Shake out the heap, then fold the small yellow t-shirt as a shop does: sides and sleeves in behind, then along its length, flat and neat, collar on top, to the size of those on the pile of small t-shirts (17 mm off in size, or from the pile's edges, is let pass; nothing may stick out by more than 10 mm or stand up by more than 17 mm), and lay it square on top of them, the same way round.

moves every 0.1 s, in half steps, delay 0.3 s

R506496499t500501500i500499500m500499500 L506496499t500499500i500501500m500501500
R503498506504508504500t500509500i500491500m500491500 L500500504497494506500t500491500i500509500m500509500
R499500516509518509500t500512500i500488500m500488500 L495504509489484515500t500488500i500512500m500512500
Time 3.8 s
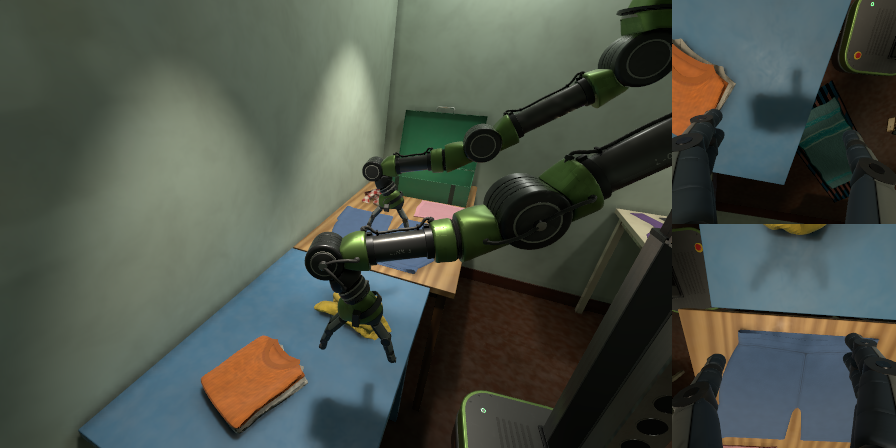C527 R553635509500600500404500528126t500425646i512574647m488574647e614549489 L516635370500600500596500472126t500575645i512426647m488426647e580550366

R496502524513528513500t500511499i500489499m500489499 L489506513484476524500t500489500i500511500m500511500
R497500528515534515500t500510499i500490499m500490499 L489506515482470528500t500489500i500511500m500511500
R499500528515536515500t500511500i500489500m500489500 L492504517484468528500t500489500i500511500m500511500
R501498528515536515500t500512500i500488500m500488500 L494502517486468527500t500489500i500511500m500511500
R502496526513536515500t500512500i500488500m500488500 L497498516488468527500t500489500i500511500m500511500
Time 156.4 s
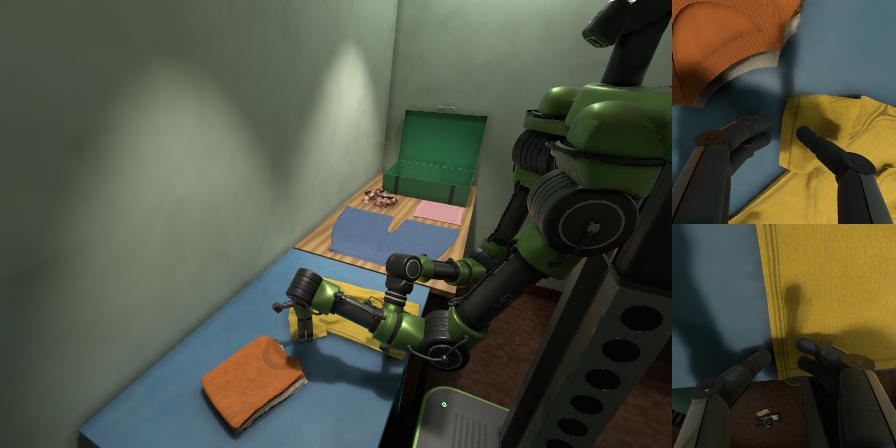C527 R543676409501600500544499590028t500477646i512522647m488522646e627641458 L482677419500600500480500598027t500522646i512479647m488478647e566636377

L502506500
L502502500
hold
hold
R502500500 L502500501
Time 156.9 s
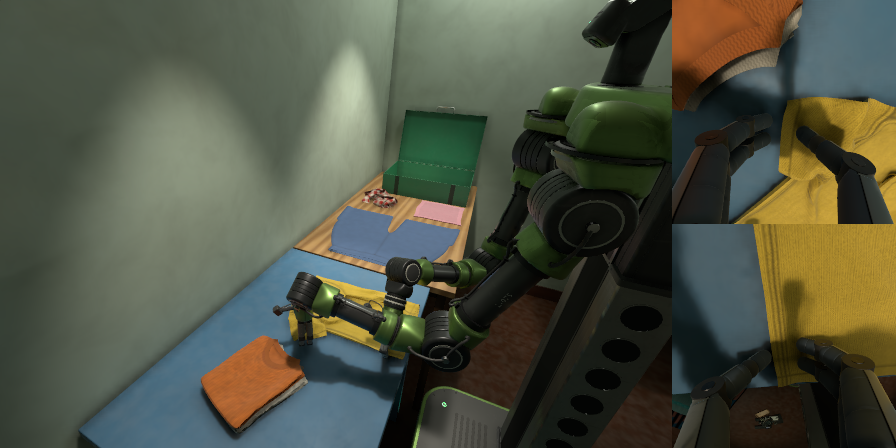C527 R543679409501600500544499590028t500477646i512522647m488522646e628641458 L482679419500600500480500598027t500522646i512479647m488478647e567637377

R502502500 L502502501
R502504500 L502504501
R502506501 L502504500
R502506501 L502504500
R502506501 L502506500
R502506501
Ri500501500
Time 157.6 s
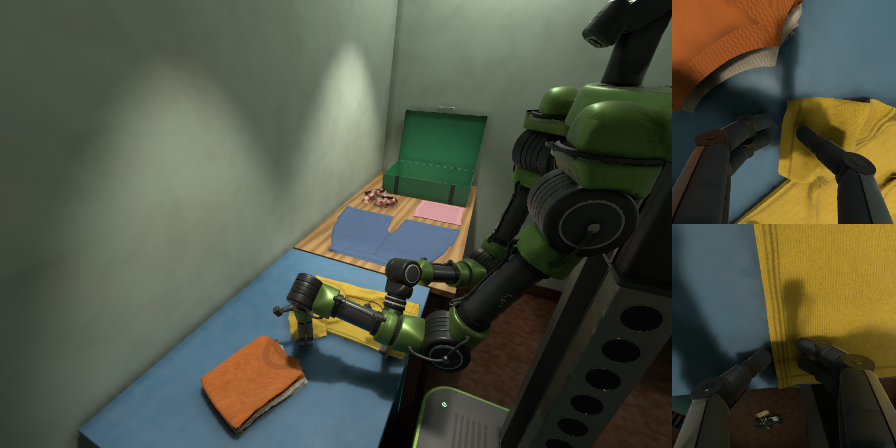C527 R543680409501600500544499590028t500477646i512522647m488522646e628641458 L481680419500600500480500598027t500522646i512479647m488478647e567637377

hold
Rm500501501 Lt500501500
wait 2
R502504501t500505500i500497501m500496501 Lt500496501i500506500m500505500
R503504505498500500500
R504504507t500505500i500496500m500496500 Lt500496500i500506499m500505500
R506504509t500505500i500495500m500495500 Lt500494500i500507500m500506500
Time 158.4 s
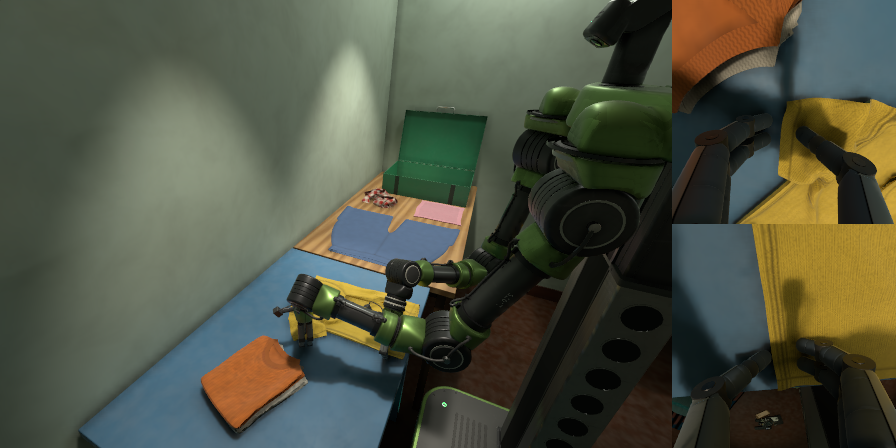C527 R543681409501600500544499590027t500477646i512521646m488521646e628641458 L481681419500600500480500598026t500522645i512479647m488478647e567637377

R506504509t500505500i500496500m500495500 Li500506500m500505500
R507504511t500505500i500496500 Lt500495500i500505500m500506500
R507504511t500505500i500496500m500496500 Lt500495500i500506500m500506500
R507504511t500505500i500497501m500496501 Lt500495500i500506500m500506500
R506504509t500505500i500497501m500497501 L504506499t500495500i500506499m500506499
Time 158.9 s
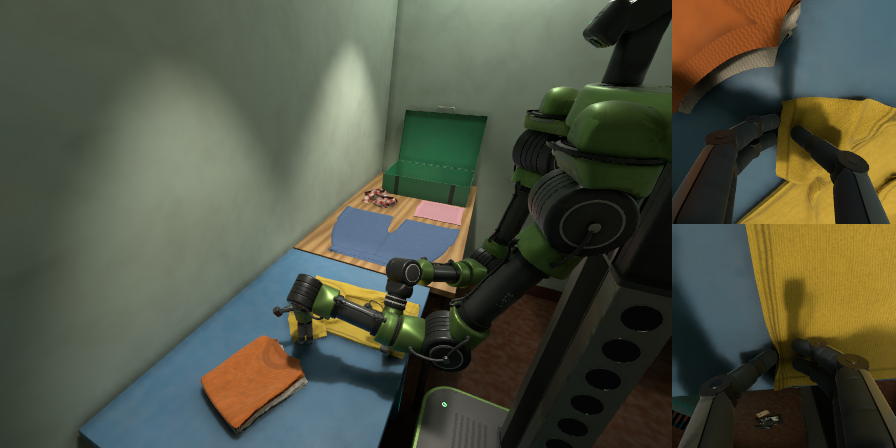C527 R543680410501600500544500590014t500485646i512516646m488515646e629641459 L481680419500600500480500598011t500515645i512488647m488486647e567637377

Rt500506500i500497501m500496501 Lt500496500i500507499m500506499
Rt500506500i500496501m500496501 L504504499t500496500i500506499m500506499
Rt500506499i500496500m500495500 Lt500501500m500505500
Rt500507499i500495500m500494500 Lt500499500i500502499m500503500
Rt500504499i500495500m500497500 Lt500489495i500510495m500507496
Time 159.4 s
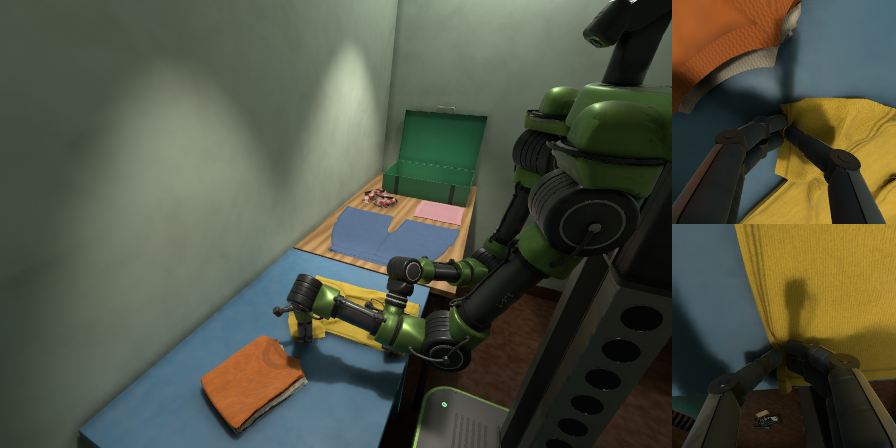C527 R544680412500600499544500590001t500491646i512509646m488509646e630642460 L481680419500600500480500598000t500509645i512495647m488494647e567637377

Rt500503499i500495500m500499500 Lt500479489i500518491m500515492
Ri500496499m500499499 Lt500473483i500523487m500520488
R502506500t500514493i500491496m500490496 Lt500475484
Rt500524486i500484491m500482491 L502504500m500516490
Rt500531480i500478487m500476487 Lt500477486
Rt500529481i500479488
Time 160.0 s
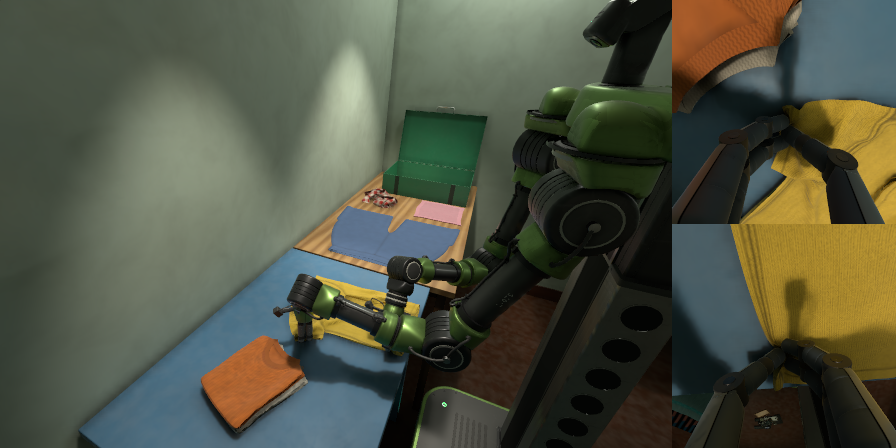C527 R544680412500600500544500590000t500493647i512505647m488507647e630642460 L481681419500600500480500598000t500505643i512497647m488501645e567637377

R502504501
Ri500482490
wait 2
R502498501 L500494498500504500500
R502494501 L496486499500510500500
R502490501 L494480500500514500500
R503486503500498502500 L492476500500514500500
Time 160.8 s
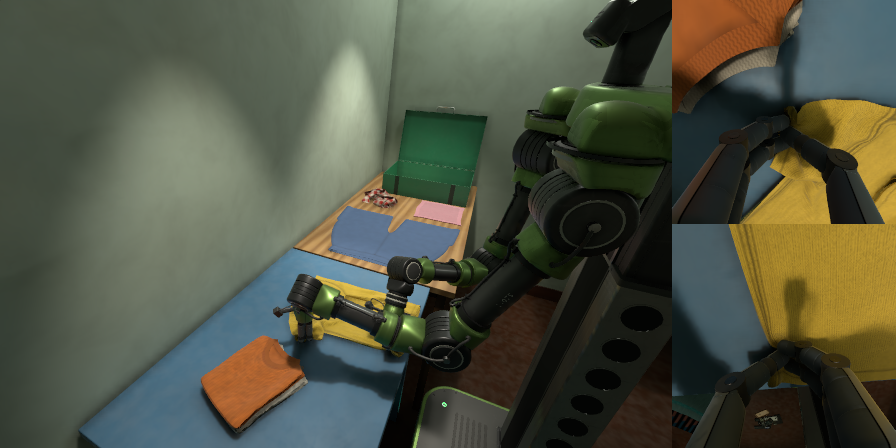C527 R544680412501600499544500590000t500497645i512502645m488506647e630642460 L481681419500600500480500598000t500504643i512497647m488501644e567637377

R505486503499498502500t500526483 L492478502500516500500
R505486505497500503500 L490478502500520500500
R505488505495500503500 L487480505500522500500
R504490507493500504500 L485482506500522500500
R506490507493500504500 L485486508500522500500
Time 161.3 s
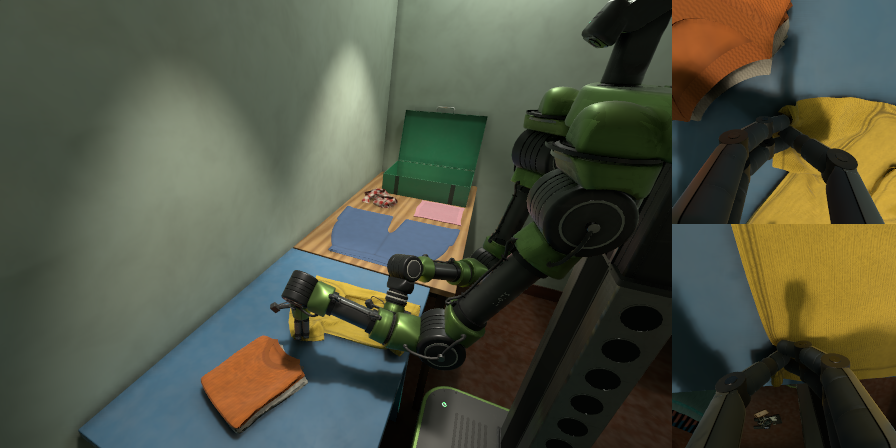C527 R544679412500600500543500590000t500498644i512501645m488506647e630642460 L480678419500600500488500599000t500504643i512497647m488501644e564635378

R506492507495500503500 L485486508500522500500
R505494505 L491490504
R503496503498500500500 L497492503500508500500
hold
hold
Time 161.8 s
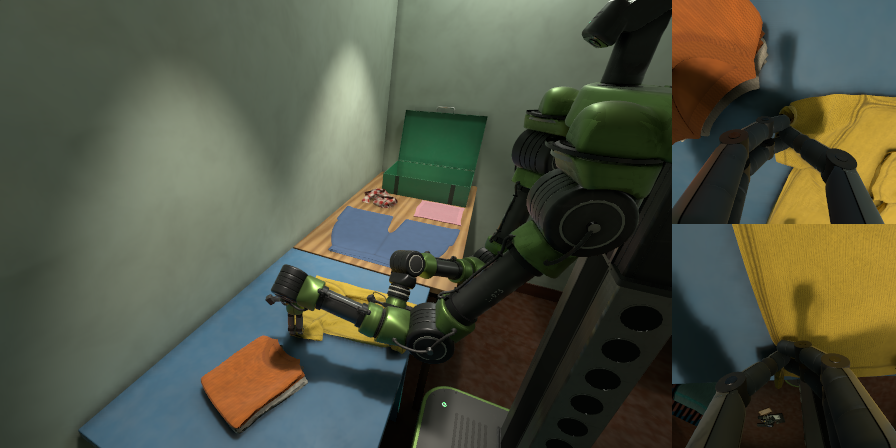C527 R545676414497600495543506590000t500498644i512501645m488506647e633642461 L476674420500600500506500600000t500503643i512498646m488501644e557632379

hold
R503494503497500503500 L504486509498502500500
R504488507495500503500 L509474518495504503500
R505484511493500504500 L513466526493506504500
R507484513493500504500 L516466529493508504500
R507486513493500504500 L516470531493508504500
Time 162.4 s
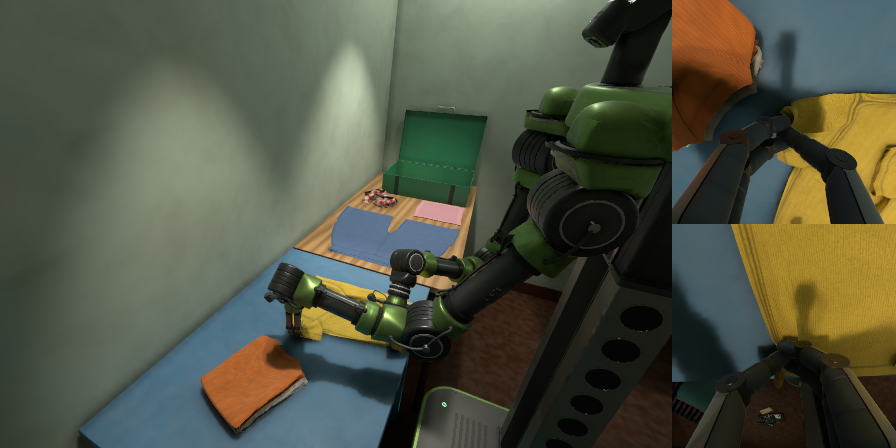C527 R545676414497600494543507590000t500498644i512501645m488506647e633642462 L476673421500600500510500599000t500503643i512498646m488501644e556631380

R507488513493500504500 L517474533492508502500
R507490513493500504500 L519476534492508502500
R508492515493500504500 L519478536492508502500
R508494516491500504500 L520482538492508502500
R508494516491500504500 L520482540493508504500
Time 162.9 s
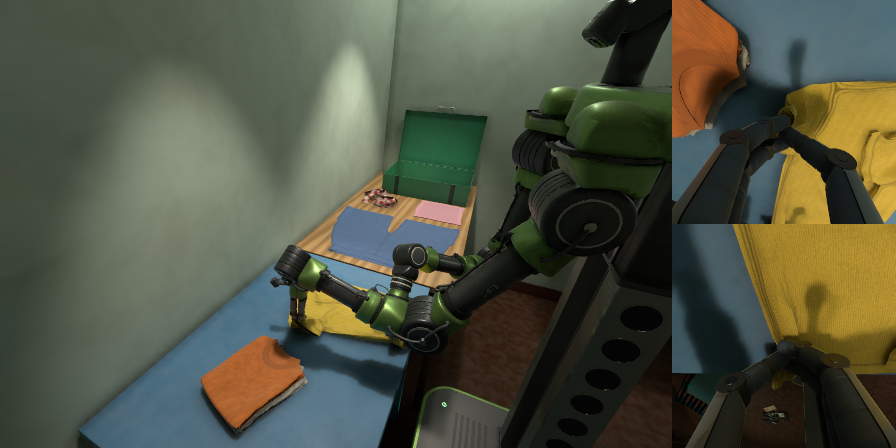C527 R546673416494599488543513589000t500498644i512501645m488506647e636643463 L478666427497600494515506599000t500503643i512498646m488501644e556630384

R511494518491500504500 L521484542493508504500
R511496518491500504500 L523484542493508504500
R511496518491500504500 L523488542492508502500
R509498518491500504500 L523492542492508502500
R509500518491500504500 L521496542490510502500
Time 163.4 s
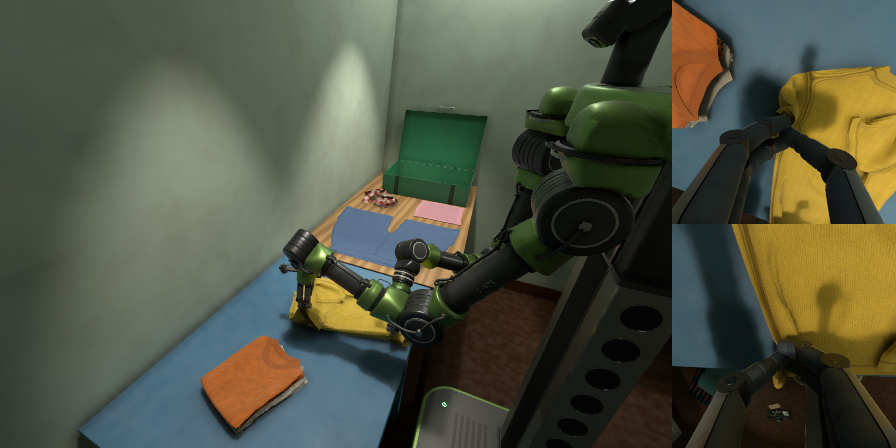C527 R547671420491598482542520588000t500498644i512501645m488506647e641643465 L482662435495599489521512597000t500503643i512498646m488501644e556629389

R509500518491500504500 L521500542490510502500
R511502518491500504500 L523504544488510503500
R511502518491500504500 L523506544488510503500
R511504518491500504500 L523506544488510503500
R511504518489500505500 L521508542490510502500
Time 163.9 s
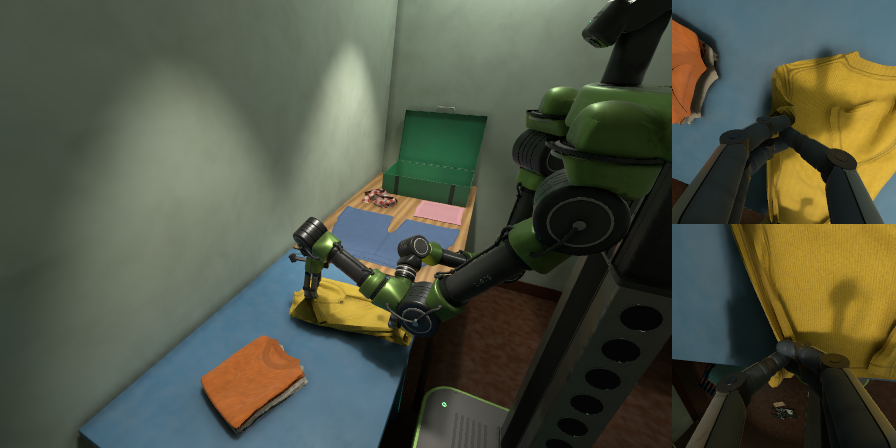C527 R549671424488596475542528586000t500499644i512501645m488506647e646644467 L487661445492598482528519594000t500503643i512498646m488501644e557628394

R511504518489500505500 L520510540490510502500
R510506516489500505500 L520512538490510502500
R510506516491500504500 L519512536490508502500
R508508515491500506500 L519514536490508502500
R508508515491500506500 L519518534490508502500
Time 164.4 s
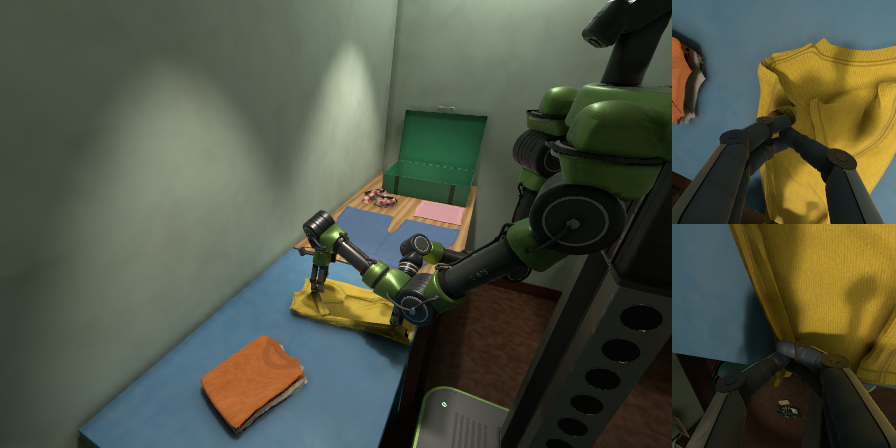C527 R551672428484593467540536584000t500499644i512501645m488506647e651644467 L491663454488596475534528590000t500503643i512498646m488501644e558626401

R510510514491500504500 L519520534492508502500
R509508512493500504500 L518522532492508502500
R507510513493500504500 L518524531492508500500
R507510511493500504500 L515524527492508500500
R506510509491500504500 L512522524492508502500
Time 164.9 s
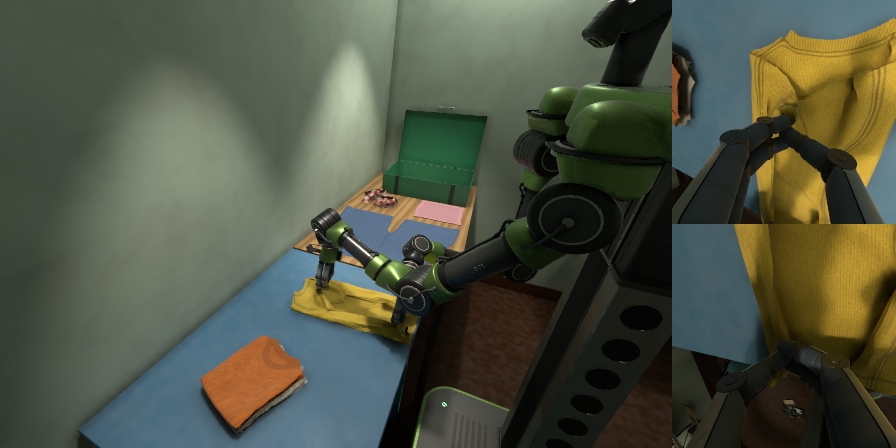C527 R552674431481590460539544581000t500499644i512501645m488506647e656643467 L495667462485594468539535585000t500503643i512498646m488501644e559624407

R506508507491500504500 L511520520494506501500
R504508507493500504500 L510518516496506501500
R503508505493500504500 L510516514496504501500
R503508503493500504500 L507514511496504501500
R503506503495500503500 L507514511496504501500
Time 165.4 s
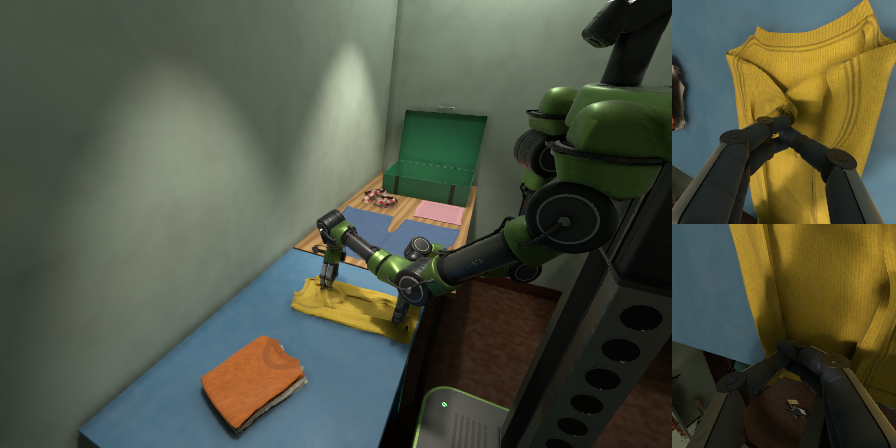C527 R554676433478586455537550578000t500499644i512501645m488506647e659643466 L498672468482591463544541580000t500503643i512498646m488501644e559621412

R504506501495500503500 L504512509
R504504501496500501500 L505508505498502500500
R502502500
hold
hold
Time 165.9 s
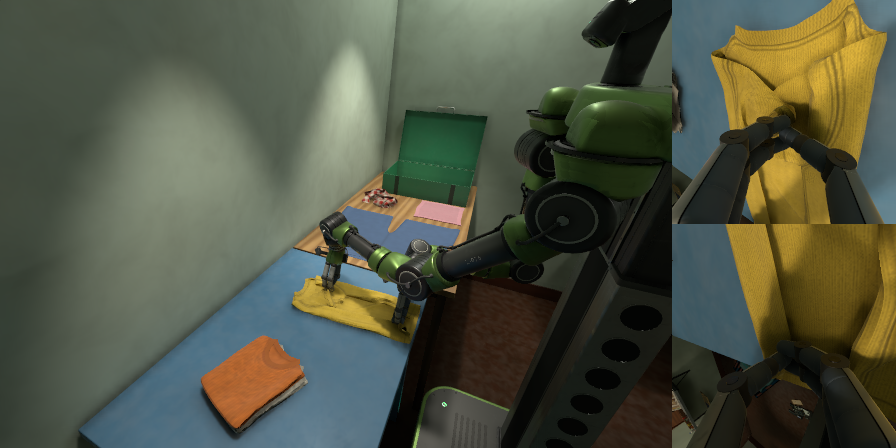C527 R554677434476583450536555575000t500500644i512501645m488505647e660643466 L499676471481590461546543578000t500503643i512498646m488501644e559619414

Rt500523484
hold
hold
R501500498 L499498496
hold
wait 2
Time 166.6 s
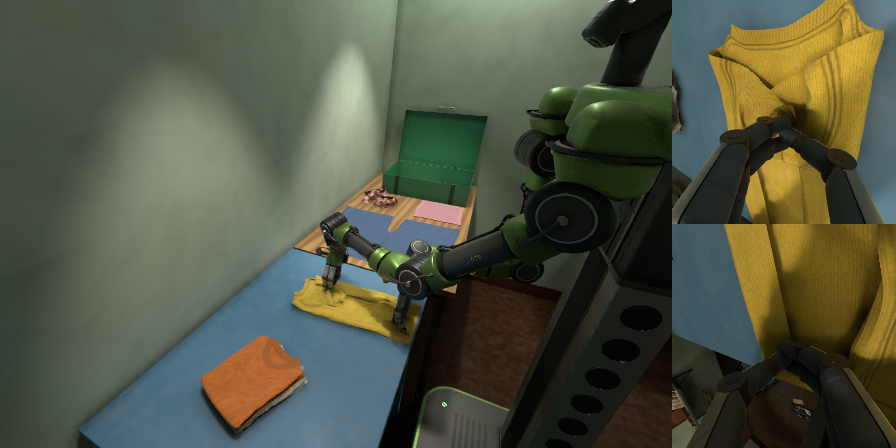C527 R554678434476583449536556575000t500500644i512501645m488505647e660643466 L500676471481590461546544577000t500503643i512498646m488501644e560619415

hold
R502498500 L505498503
R502498501 L506498507500500498500
R505498503 L507498511
R505500505 L507498511
L507498511
R505498503 L507498511
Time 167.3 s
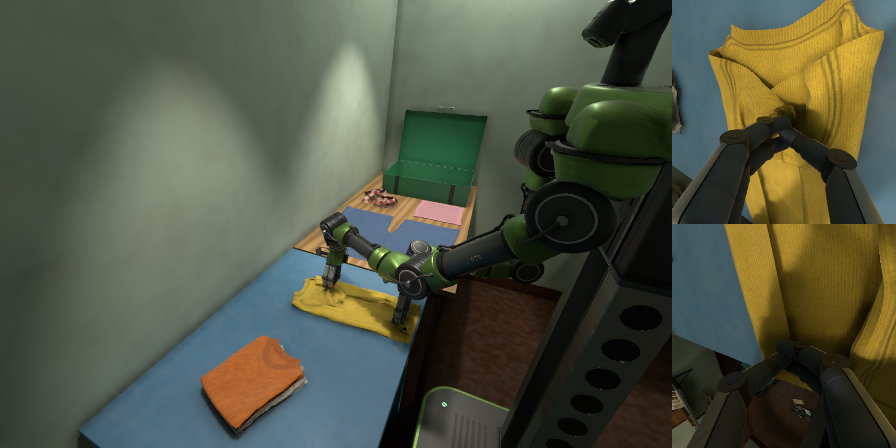C527 R554678434476583449536556575000t500500644i512501645m488505646e660643466 L500676471481590461546544577000t500503643i512498646m488501644e559619415

R505498503 L507498511
R505498503 L507498511
hold
hold
L502500500
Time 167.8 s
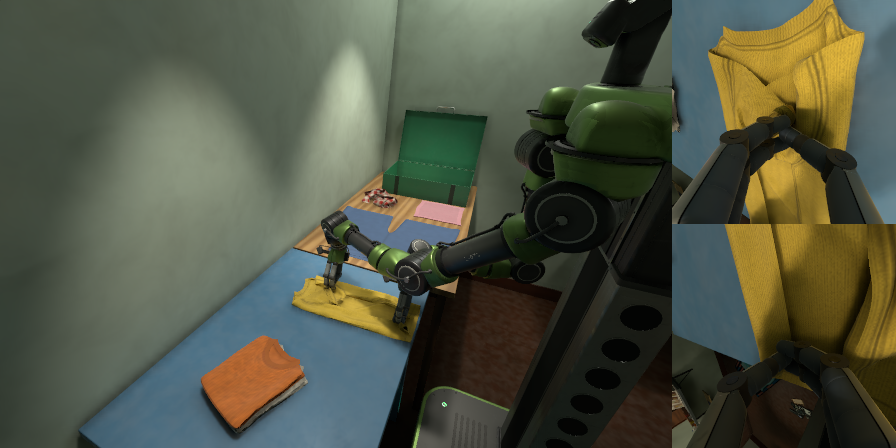C527 R555678436476583449536556575000t500500644i512501645m488505646e661643465 L501676474481590460546544577000t500503643i512498646m488501644e559617417

hold
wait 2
R500498500t500523485i500484491m500478488 L502496500t500479487i500521488m500515491
R502496501t500513490i500491494m500486492 L502494500t500487492i500512492m500507495
R503494503t500495499i500506500m500502498 L502494500502498500500t500503499i500496498m500492500
R503494503t500482502i500517502m500513500 L502494501t500515502i500485500m500484502
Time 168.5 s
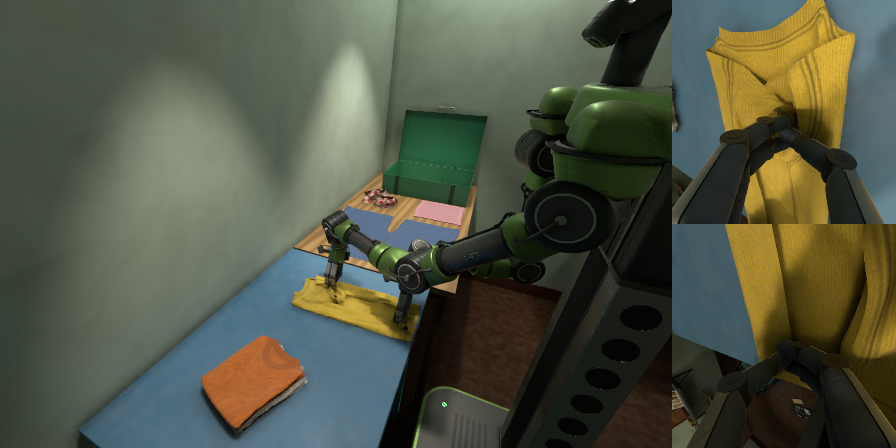C527 R555678436476583449536556575000t500500644i512501645m488505646e661643465 L501676475481590460546544577000t500503643i512498646m488501644e559617417

R503494503t500480503i500517502m500515501 L502496501t500518503i500482501m500483502
R503496505502500500500t500481502i500513502m500513501 L503496503504500501500t500516503i500485501
R504498507507498496500t500493501m500506501 L505498505510498498500t500506502i500493501
R506498509515498494500t500499500m500501500 L506500507516496496500i500499500
R507498511518500491500 L506500509517494494500t500499500
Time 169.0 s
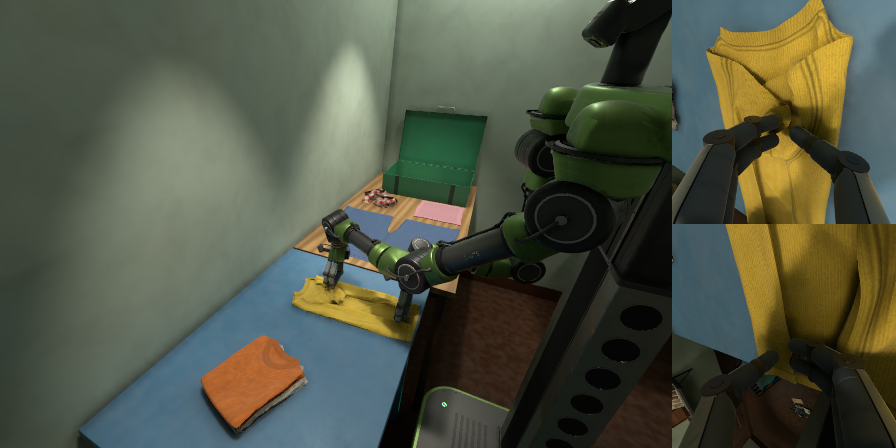C527 R556677437476583449536556575016t500483645i512516646m488516646e661643465 L502675476482590461546543578016t500517645i512484646m488486646e559617417

R510500514520500491500 L507502513517494494500i500501500
R510500516520500491500t500501500 L508500515517494494500
R511500518522500490500 L510500516515494494500
R511500520522500490500 L511500520516494496500
R512498522520500491500 L514500523514494497500
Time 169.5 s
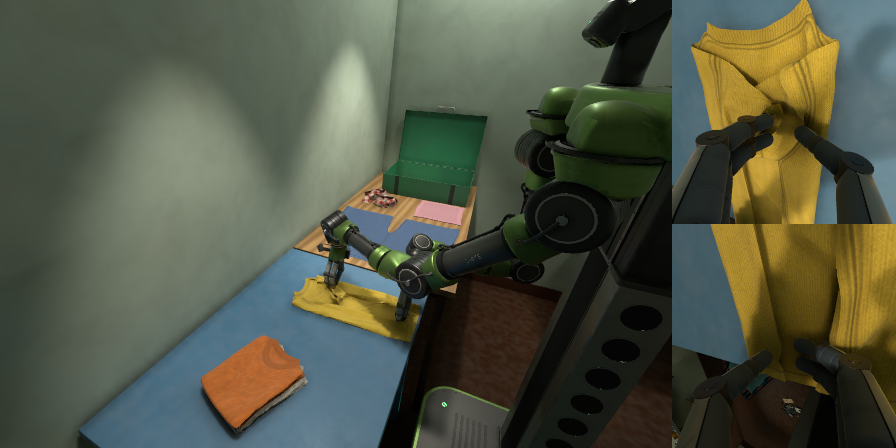C527 R557677440481589459538545581023t500479646i512519647m488520647e660643465 L503676478486595471545532583022t500520646i512481646m488481646e560619415

R512498522520500491500 L514500521514496497500
R511498520520500491500 L512498522513496495500
R510498514522500490500 L510498516513494495500
R508498508520500489500 L507498511513494495500
R504496499518500491500 L502496501514492497500
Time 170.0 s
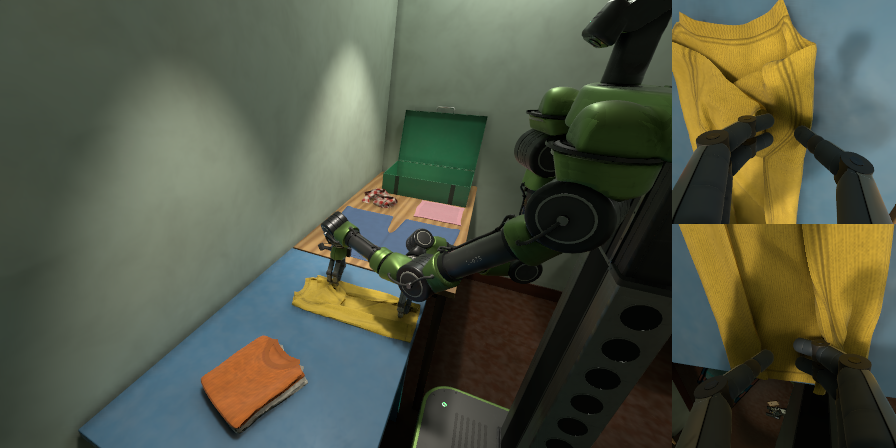C527 R559677445487596474541529586022t500480646i512519647m488519647e659643466 L505676483491598480542522588022t500520645i512481647m488481646e560620414

R502492491515500492500 L499492496514490497500
R501486479513500495500 L495486489512490497500
R498480469513500495500 L492480484511490495500
R494474460513500495500 L488472478511488495500
R492468452513500495500 L485468475511488495500
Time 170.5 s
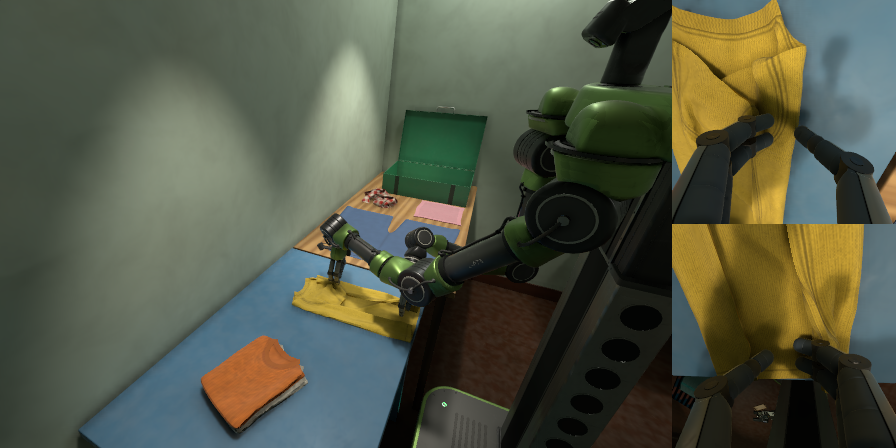C527 R561676446494599487542514589022t500480646i512519647m488519647e656643467 L506675485495599490537511592022t500520645i512481647m488481646e561622412

R490466445513500495500 L482464469509488496500
R490464443513500495500 L481462466509490496500
R492474459 L487472474
R497486478503500497500 L494486485504496499500
hold
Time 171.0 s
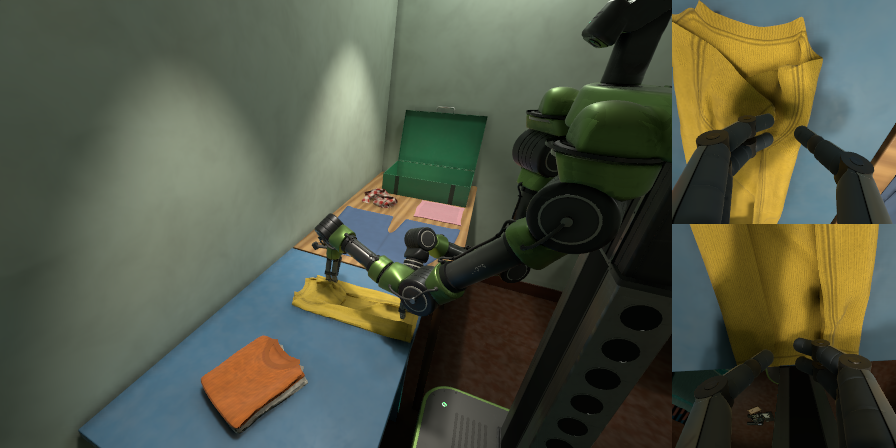C527 R559670437498600498543503590022t500480646i512519647m488519647e649644467 L503669481499600498529502596022t500520645i512481647m488481646e561625406

hold
hold
R502500500
R503498505t500504500i500496500m500496500 L499498496t500496500i500504500m500504500
R506490533500504500500t500505500i500495500m500495500 L485490483500496500500t500495500i500505500
